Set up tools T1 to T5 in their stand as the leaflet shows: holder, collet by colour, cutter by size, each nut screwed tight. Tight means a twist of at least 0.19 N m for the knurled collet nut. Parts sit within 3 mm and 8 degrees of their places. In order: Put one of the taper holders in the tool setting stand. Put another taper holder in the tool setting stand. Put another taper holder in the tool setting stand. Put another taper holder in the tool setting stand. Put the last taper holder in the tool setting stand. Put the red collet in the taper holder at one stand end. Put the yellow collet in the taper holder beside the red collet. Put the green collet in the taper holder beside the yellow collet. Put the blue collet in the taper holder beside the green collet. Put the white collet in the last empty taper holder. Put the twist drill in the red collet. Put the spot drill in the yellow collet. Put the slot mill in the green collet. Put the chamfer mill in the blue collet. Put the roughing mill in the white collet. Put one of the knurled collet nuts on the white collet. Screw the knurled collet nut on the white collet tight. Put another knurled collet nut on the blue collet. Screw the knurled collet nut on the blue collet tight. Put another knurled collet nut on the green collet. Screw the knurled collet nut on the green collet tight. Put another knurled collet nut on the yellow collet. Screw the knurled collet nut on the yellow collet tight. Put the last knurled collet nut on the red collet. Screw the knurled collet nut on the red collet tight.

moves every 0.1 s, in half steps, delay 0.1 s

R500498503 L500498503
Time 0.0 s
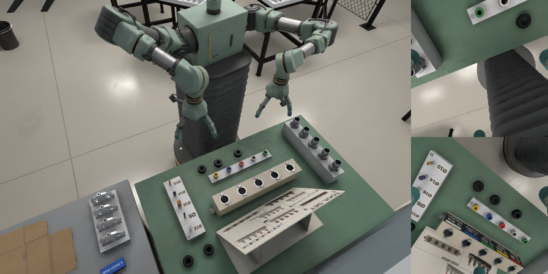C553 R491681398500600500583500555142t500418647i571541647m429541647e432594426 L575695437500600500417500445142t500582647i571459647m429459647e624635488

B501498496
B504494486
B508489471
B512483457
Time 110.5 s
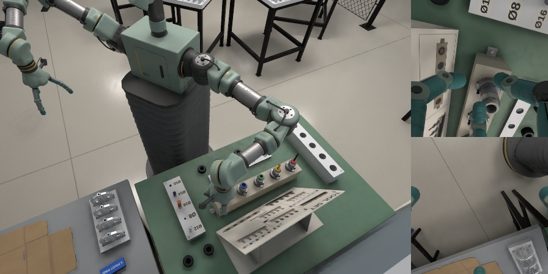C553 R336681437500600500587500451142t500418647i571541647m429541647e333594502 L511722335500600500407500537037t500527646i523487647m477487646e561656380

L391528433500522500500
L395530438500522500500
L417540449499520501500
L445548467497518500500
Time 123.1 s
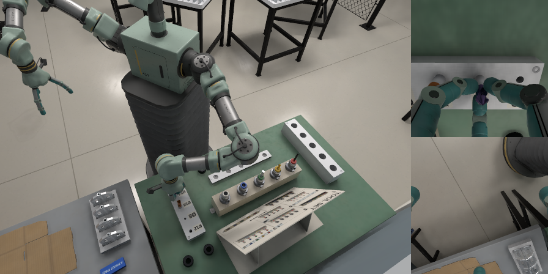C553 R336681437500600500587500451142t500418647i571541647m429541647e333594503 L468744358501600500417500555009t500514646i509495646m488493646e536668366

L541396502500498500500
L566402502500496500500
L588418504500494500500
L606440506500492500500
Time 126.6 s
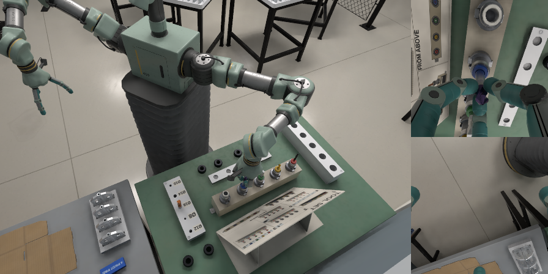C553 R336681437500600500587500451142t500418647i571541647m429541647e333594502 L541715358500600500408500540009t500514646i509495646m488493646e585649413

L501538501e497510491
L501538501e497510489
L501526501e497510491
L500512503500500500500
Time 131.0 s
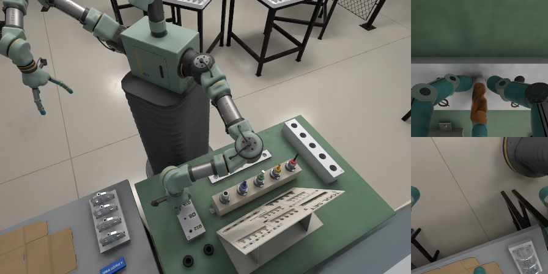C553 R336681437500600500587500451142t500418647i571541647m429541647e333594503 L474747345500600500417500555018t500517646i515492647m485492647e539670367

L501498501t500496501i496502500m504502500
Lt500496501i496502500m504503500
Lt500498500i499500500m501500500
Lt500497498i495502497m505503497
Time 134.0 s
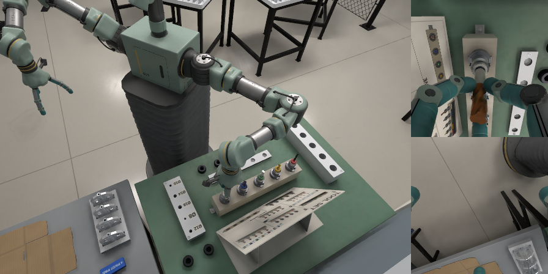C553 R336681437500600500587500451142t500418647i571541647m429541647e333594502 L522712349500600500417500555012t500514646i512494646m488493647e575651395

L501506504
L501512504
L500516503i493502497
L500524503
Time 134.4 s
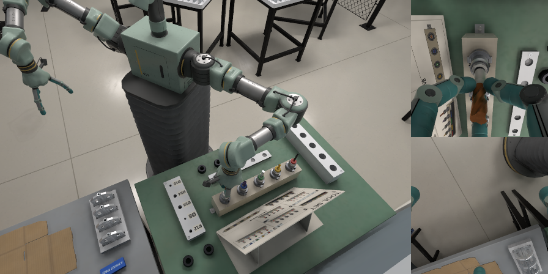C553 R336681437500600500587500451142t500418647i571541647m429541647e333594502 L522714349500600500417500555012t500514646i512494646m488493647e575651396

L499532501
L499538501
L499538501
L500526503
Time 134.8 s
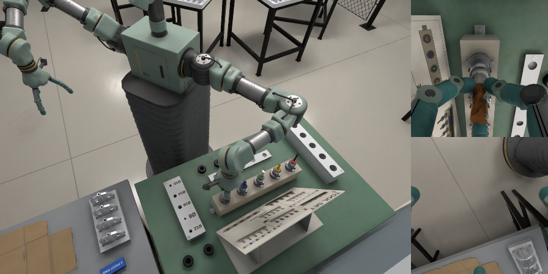C553 R336681437500600500587500451142t500418647i571541647m429541647e333594502 L522721349500600500417500555012t500514646i512493646m488493647e575652395

L500512503
hold
hold
Lt500496498i495502498m505503497
L499492501500498500500t500499499i498501499m502501499
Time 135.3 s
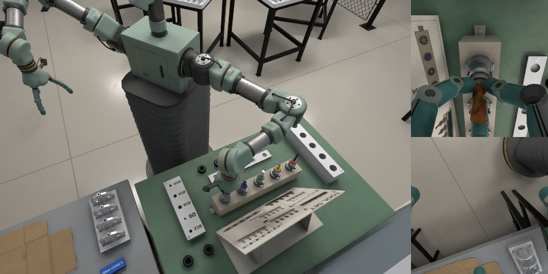C553 R336681437500600500587500451142t500418647i571541647m429541647e333594502 L522723349500600500417500555012t500514646i512493646m488493647e575653395

L499468501t500501500i501500500m499500500
L499436501500500500500t500502500i502499500m498499500
L499402501500500500500t500503500i503498500m497498500
L496390496500492500500t500504500i504498500m497498500
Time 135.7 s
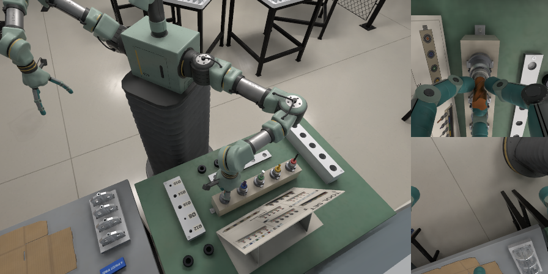C553 R336681437500600500587500451142t500418647i571541647m429541647e333594502 L522716349500600500417500555015t500516646i513492647m486492647e575652395

L481418474500464500500t500512500i510494500m490494500
L464462449500434500500t500519500i516490500m484490500
L450512429500410500500t500516500i515491500m485491500
L446546419500400500500e436512426
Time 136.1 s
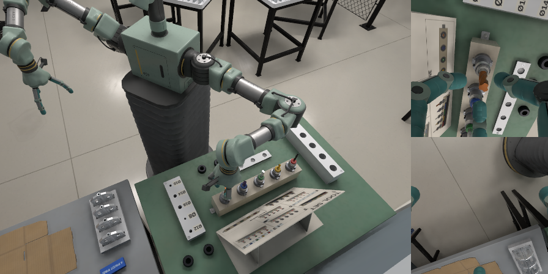C553 R336681438500600500587500451142t500418647i571541647m429541647e333594502 L517705342500600500403500526049t500534646i528484647m472484647e569651388

L445566417500396500500
L443570419497394500500t500501500
L445572420496394501500
L445570420494394500500
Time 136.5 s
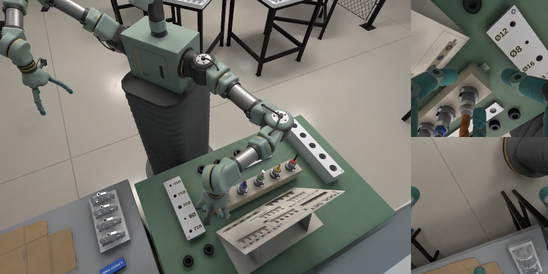C553 R336681437500600500587500451142t500418647i571541647m429541647e333594503 L507717327500600500407500463058t500537646i532481647m468481647e557655376

L446572419493396501500
L445572420493396501500
L446572419493394504500
L446572419493394504500
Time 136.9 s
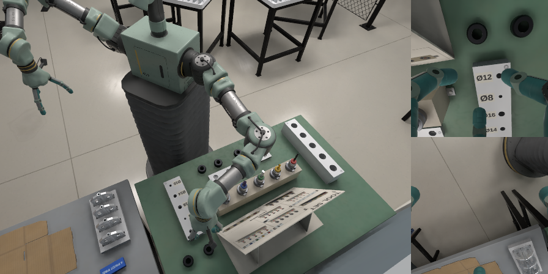C553 R336681437500600500587500451142t500418647i571541647m429541647e333594503 L497730312500600497447498415058t500537646i532481647m468481647e542664368

L446572419491394506500
L446570421491398506500
L453564431494408506500
L464556449494424506500
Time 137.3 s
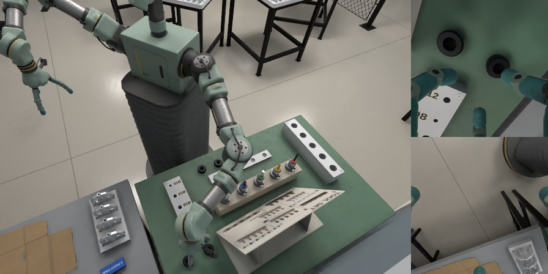C553 R336681437500600500587500451142t500418647i571541647m429541647e333594503 L487743298499600494506494400058t500537646i532481647m468481647e523673362

L481536471496450504500
hold
hold
L501496501
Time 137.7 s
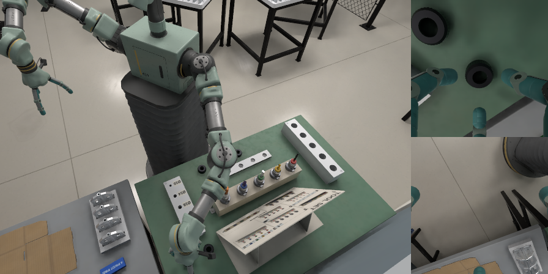C553 R336681437500600500587500451142t500418647i571541647m429541647e333594503 L485748294499600493528493404058t500537646i532481647m468481647e516676361

L501496501
hold
L500500503t500496500i497502500m504502500
L500514500i496503500m505503500
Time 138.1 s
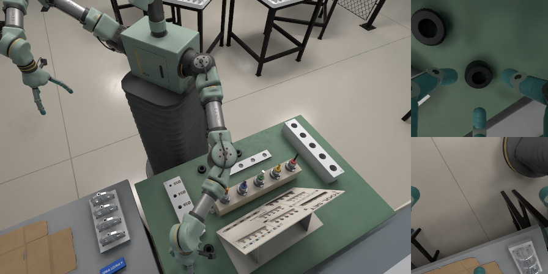C553 R336681437500600500587500451142t500418647i571541647m429541647e333594503 L485748294499600492528493404057t500536646i532481647m468482647e516676361

L500532500t500496500i496503500
L500544500t500496500i496502500m505503500
L500546503t500496500i496502500m505503500
L503532503t500496500i496502500m505503500
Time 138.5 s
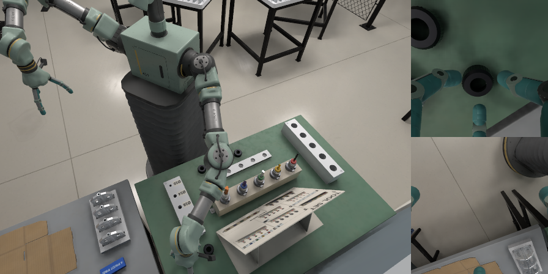C553 R336681437500600500587500451142t500418647i571541647m429541647e333594503 L485755293499600492528493404045t500531646i527485647m474485647e511679362

Lt500496500i496502500m505503500
Lt500496500i496502500m505503499
Lt500496500i499500500m501500499
L501498504t500501500i499500500m502501499
Lt500497499i495503498m506503498
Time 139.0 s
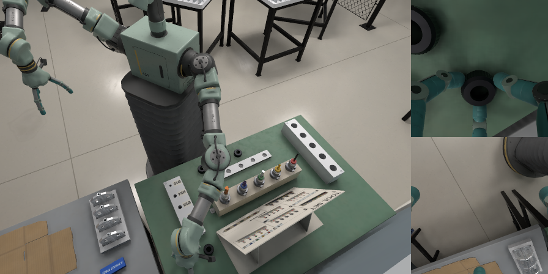C553 R336681437500600500587500451142t500418647i571541647m429541647e333594503 L485757293499600492528493404037t500527646i524486646m478487647e510680362

Lt500494498i491506497m511506496
Lt500491497i488507495m513507495
hold
hold
hold
L501496504
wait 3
L501466504
L503434506500498500500
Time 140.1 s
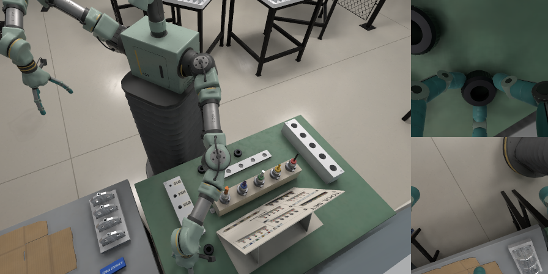C553 R336681437500600500587500451142t500418647i571541647m429541647e333594503 L485756293499600492528493404035t500526646i523487646m479488647e511680362

L507398510500492500500
L511382520501482501500
L524380539503464503500
L536388557504444504500
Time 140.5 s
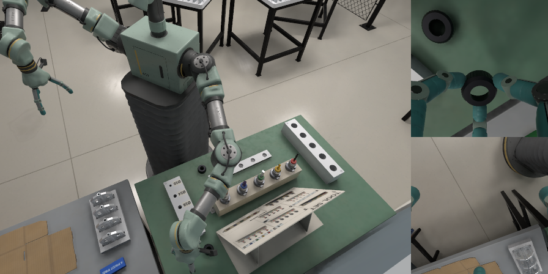C553 R336681437500600500587500451142t500418647i571541647m429541647e333594503 L487738296499600492537493407035t500526646i523487646m479488647e523671361

L548408576507422504500
L555424588507408504500
L561438597507398504500
L565444601507394504500
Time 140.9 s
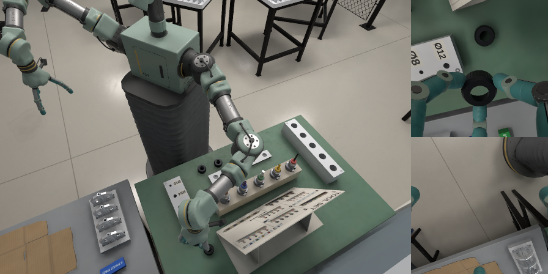C553 R336681437500600500587500451142t500418647i571541647m429541647e333594503 L496724310500600495578497437035t500526646i523487646m479488647e541665367

L566446603508392503500
L565446604508390503500
L565448604507390502500
L564448603504390501500
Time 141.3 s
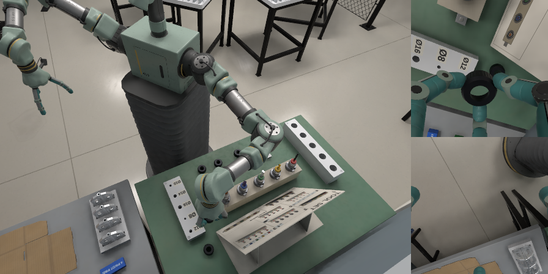C553 R336681437500600500587500451142t500418647i571541647m429541647e333594503 L507715327500600498600500498035t500526646i523487646m479488647e558662378

L565448601504392501500
L564450600501394501500
L555460588501408501500
L544474571501426501500
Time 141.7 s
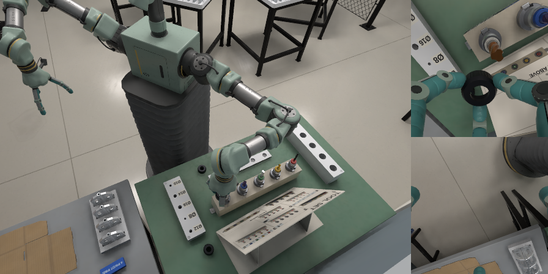C553 R336681437500600500587500451142t500418647i571541647m429541647e333594503 L518707344500600499582500557035t500526646i523487646m479488647e571655391

L526486544503454500500i489505496
hold
hold
hold
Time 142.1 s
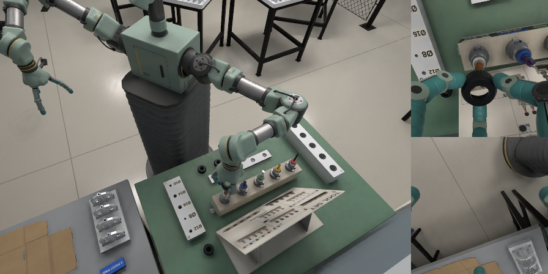C553 R336681437500600500587500451142t500418647i571541647m429541647e333594502 L522705349500600500569500572035t500526646i523487646m479488647e575652395

L500496503
L501498504
L501510504
L500524503
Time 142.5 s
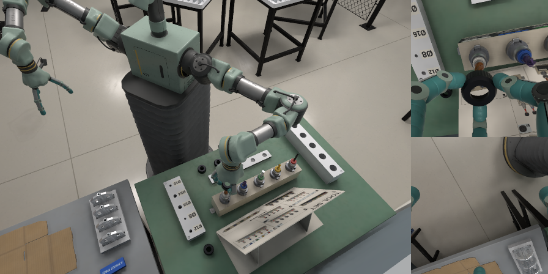C553 R336681437500600500587500451142t500418647i571541647m429541647e333594502 L522706349500600500569500572035t500526646i523487646m479488647e575651395

L500540503
L500548503
L500556503
L500558503499500501500
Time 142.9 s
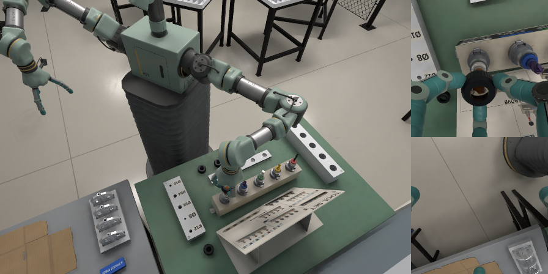C553 R336681437500600500587500451142t500418647i571541647m429541647e333594502 L522714349500600500569499572035t500526646i523487646m479488647e575652395

L500554503
L500544503
L500534503
L500528503
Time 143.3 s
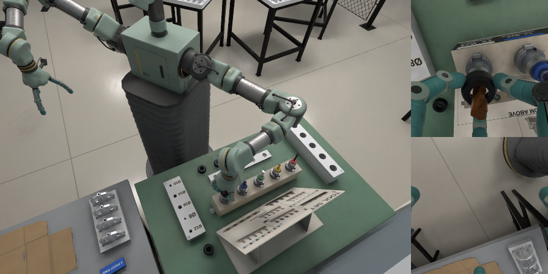C553 R336681437500600500587500451142t500418647i571541647m429541647e333594502 L522723349500600500569500572035t500526646i523487646m479488647e575654395

L500516503
hold
hold
L500498503
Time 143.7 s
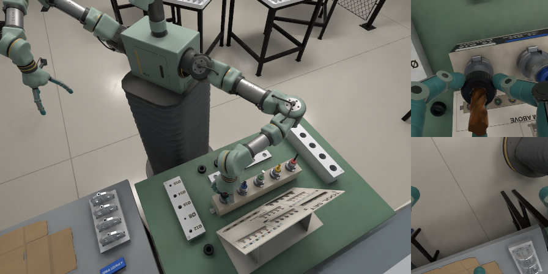C553 R336681437500600500587500451142t500418647i571541647m429541647e333594502 L522725349500600500569500572035t500525646i523486646m478488647e575654395

hold
L500498503500504500500
L500498503500526500500
L500498503500556500500
L500498503500590500500
